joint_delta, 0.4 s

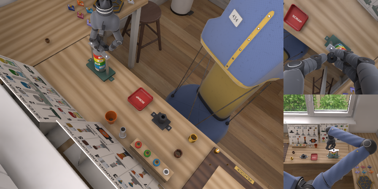R joints 129 41 -125 120 -69 21 -160, 658 -239 946, 0 0 -100, 81 -59 0, 18, tips 0 -21 176, 15 18 178, -15 21 178. Torso joints 560. Base. Camera 894 359 1621, -33 -41 -85, -87 48 11

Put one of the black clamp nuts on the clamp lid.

R492494501498504495505485t500505498i500495499m500495499 B500500500
